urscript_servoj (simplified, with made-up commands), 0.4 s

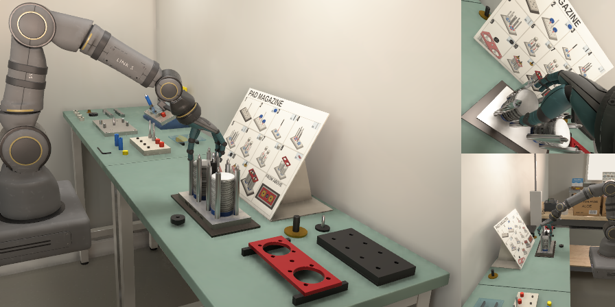R joints 1 2 -9 119 16 24 -20, 484 -39 986, -1 3 -100, 100 -3 -1, 64, tips 13 0 105, 20 77 105, 6 76 105. Torso joints 526. Base. Camera 8 -1090 1340, 44 85 -29, 89 -46 3
servoj([0.0189, 0.0301, -0.1512, 2.0844, 0.2758, 0.4179, -0.3506])
rq_move(53)
set_thumb([0.013, 0.000, 0.105])
set_index([0.020, 0.077, 0.105])
set_middle([0.006, 0.076, 0.105])
set_torso([0.526])
set_base([0.000, 0.000, 0.0000])

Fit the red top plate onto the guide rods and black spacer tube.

servoj([0.0276, -0.0720, -0.1276, 1.9774, -0.1822, 0.6179, 0.3049])
rq_move(37)
set_thumb([0.013, -0.002, 0.105])
set_index([0.020, 0.080, 0.105])
set_middle([0.005, 0.080, 0.105])
